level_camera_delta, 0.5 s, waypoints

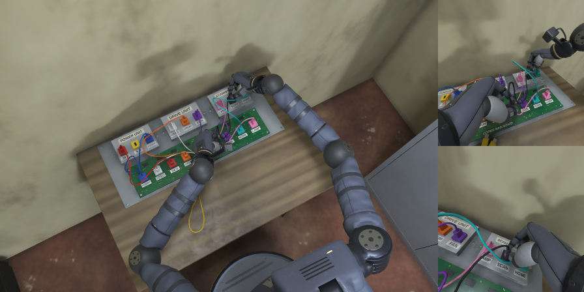R 86 1405 734, -32 94 -15, -47 -2 88, 0, tips 16 39 124, 16 55 125, 6 43 70, -10 40 62, -21 40 56. L 37 1342 518, 49 83 27, 47 1 -88, 3, tips 16 -35 124, 16 -60 125, 7 -45 62, -10 -43 56, -22 -42 51. Base. Camera 1489, 2 94 35, 100 -3 0

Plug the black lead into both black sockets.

R504525499499500498500t500515495i502485494m500501496r499502496l500500498 L500501502500500500497t504466483i507533482m500500500r500500500l500500500
